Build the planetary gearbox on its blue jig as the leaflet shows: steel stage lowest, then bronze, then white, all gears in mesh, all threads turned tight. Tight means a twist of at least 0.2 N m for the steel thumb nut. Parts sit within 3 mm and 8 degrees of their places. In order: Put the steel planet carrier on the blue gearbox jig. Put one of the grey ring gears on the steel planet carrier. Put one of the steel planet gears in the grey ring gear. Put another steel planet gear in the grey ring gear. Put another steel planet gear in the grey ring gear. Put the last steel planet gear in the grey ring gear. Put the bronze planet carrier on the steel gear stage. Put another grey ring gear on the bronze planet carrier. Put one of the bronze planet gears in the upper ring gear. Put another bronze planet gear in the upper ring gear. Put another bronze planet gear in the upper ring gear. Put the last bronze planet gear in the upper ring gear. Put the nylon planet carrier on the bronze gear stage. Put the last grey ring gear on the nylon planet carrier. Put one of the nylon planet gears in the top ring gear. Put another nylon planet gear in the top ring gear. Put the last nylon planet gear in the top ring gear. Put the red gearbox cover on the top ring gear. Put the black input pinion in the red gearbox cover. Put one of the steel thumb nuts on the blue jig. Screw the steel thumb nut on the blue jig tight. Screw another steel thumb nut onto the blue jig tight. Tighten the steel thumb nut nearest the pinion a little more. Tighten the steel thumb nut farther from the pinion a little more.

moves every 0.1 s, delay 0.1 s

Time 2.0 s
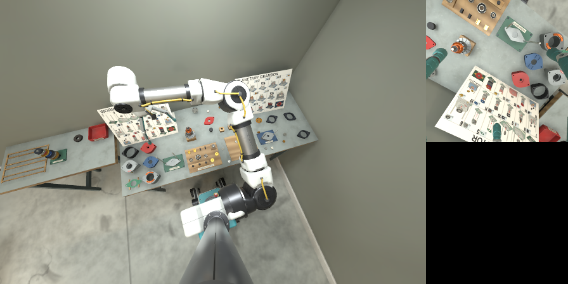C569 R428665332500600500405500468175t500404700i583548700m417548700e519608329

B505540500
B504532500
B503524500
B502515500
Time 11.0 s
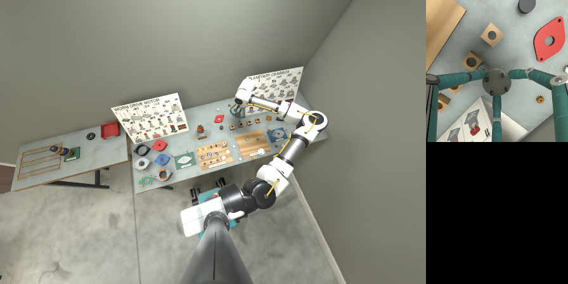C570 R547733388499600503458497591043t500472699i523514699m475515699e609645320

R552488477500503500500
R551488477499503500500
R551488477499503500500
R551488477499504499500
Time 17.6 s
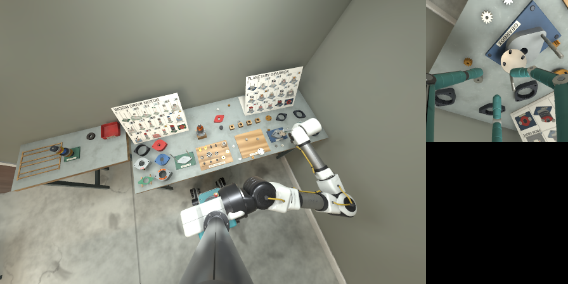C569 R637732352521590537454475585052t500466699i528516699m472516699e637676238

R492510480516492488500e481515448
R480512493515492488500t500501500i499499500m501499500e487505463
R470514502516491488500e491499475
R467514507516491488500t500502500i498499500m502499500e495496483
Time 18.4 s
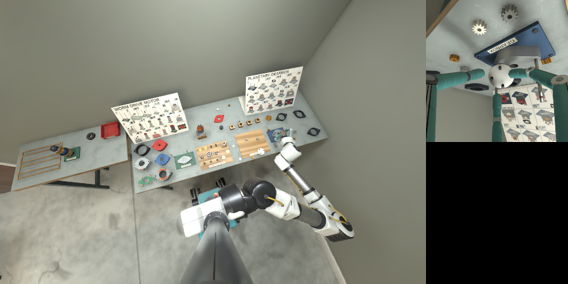C569 R627738351532566568433465566048t500469699i526515700m474515699e630681215

Rm498501500
hold
hold
R501503504500500498500e504497506
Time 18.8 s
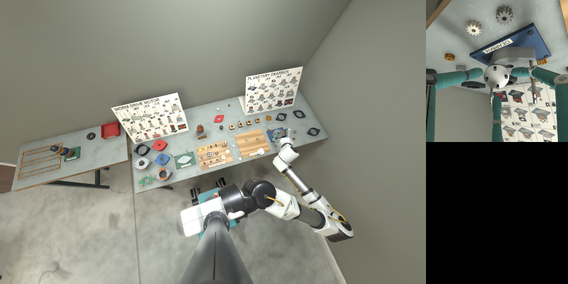C569 R626738352531565569432465564054t500467699i529517699m471517699e629682215

R503507507499499497500e507493513
R504509509499499497500e508492516
R504508509e508490515
R503506507e507490514
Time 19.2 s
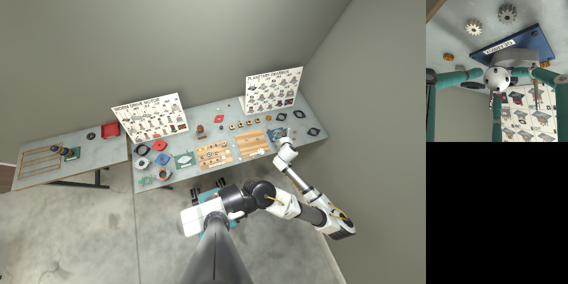C569 R627740354533564569430467564054t500467699i529517699m471517699e631680217

R502505506500500499500e507489512
hold
hold
hold
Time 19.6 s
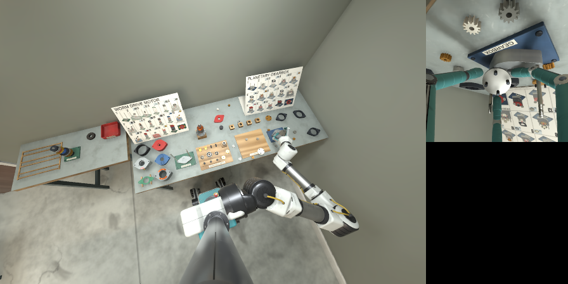C569 R628742356533564569430468563054t500467699i528517699m471517699e633677221

hold
Ri501499501
Ri502499501
hold
R500500500e503493504
Rt500505500i497497500m504497500
hold
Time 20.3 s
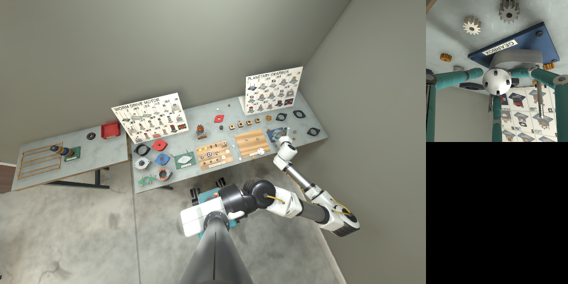C569 R628742356533564569430468564053t500467699i527517699m471517699e633676222

Rt500505500i497496500m504497500
Rt500501500i501499500m501500500
Rt500504499i495496499m506497499
Rt500506498i493495498m508496498
R499499500i492495498
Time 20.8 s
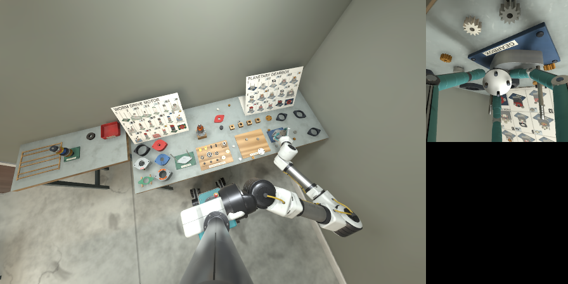C569 R628742355533564569430468564046t500471700i525516699m474515700e634674222

hold
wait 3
R498499501
hold
hold
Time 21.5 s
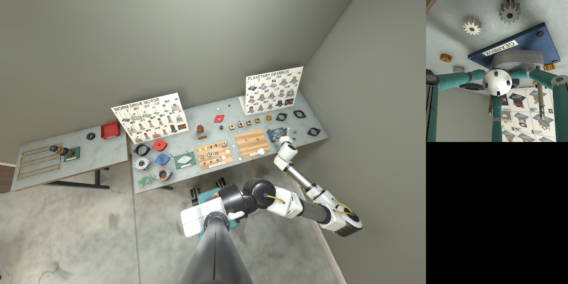C569 R628742355533564569430468564044t500472699i525515699m475515699e634674222

hold
hold
Rt500509499i488493497m512493497
Rt500510498i485492496m514492496
R499497500498499500500t500510498
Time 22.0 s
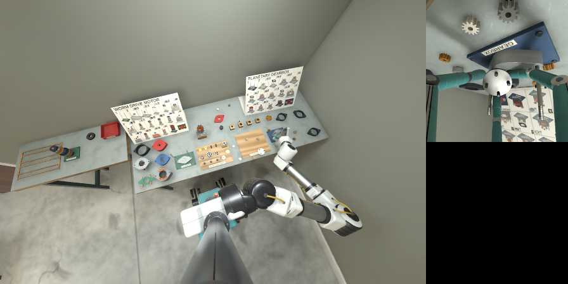C569 R628742356533564569430468564044t500473699i524515699m475514699e634674222

R499494500495497501500m515492496
R500492500489494502500
R499490501484491503500
R498490503481489504500
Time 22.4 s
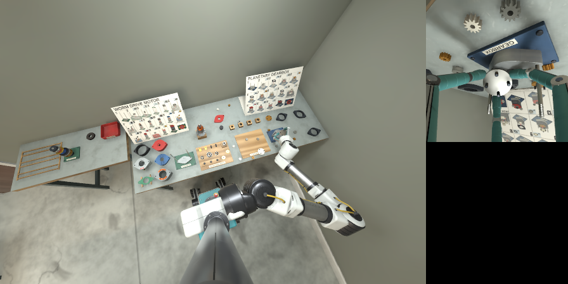C569 R628742356532566568429469563043t500473699i524515699m475514699e635670224

R496491504479488504500
R495492505479487504500
R494493505478487504500e506473537
R494494506478488504500
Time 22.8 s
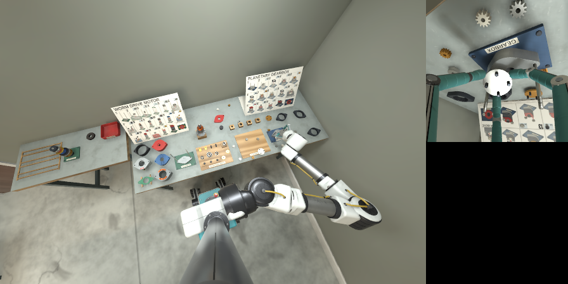C569 R627740356520582554422480559043t500473699i524515699m475514699e638656232

R494494505478488505500
R494495505479488505500
R494495505479488505500
R494495506479488504500
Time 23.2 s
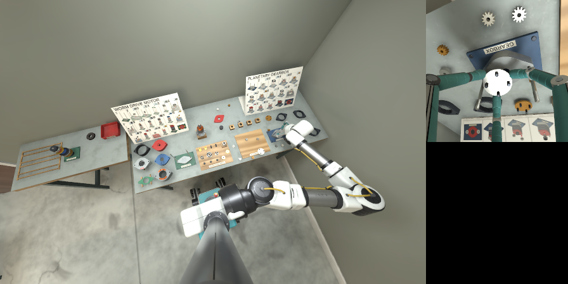C569 R625740357510593535415490552043t500473699i524515699m475514699e639651244

R494495506478488504500
R494496506478488504500i484493496m515493496
R495497506479488504500
R496498504485491503500
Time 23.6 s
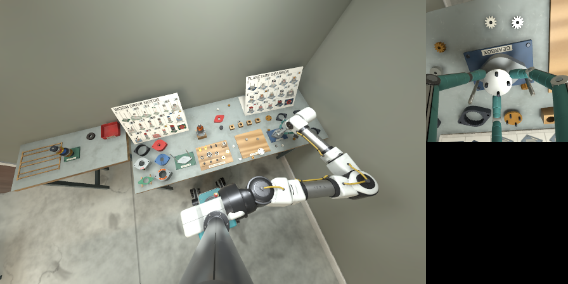C569 R623739357503599516410496543043t500473699i524515699m475514699e639651258

hold
hold
hold
hold
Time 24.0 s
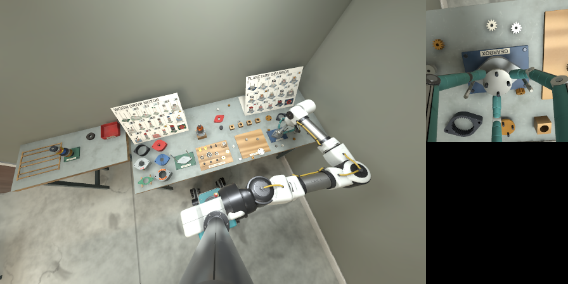C569 R622739357498600500406499535043t500473699i524515699m474514699e638653267

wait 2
R499498498
R499498497
Rm516494496
hold
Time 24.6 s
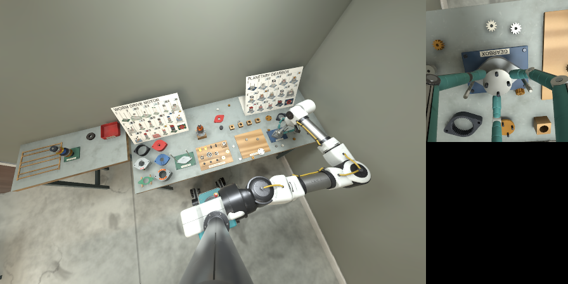C569 R622739357499600500406499535043t500473699i524515699m474514699e638652267

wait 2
R500499499500499500500
R500501499
R500502498500498500500
R500503498
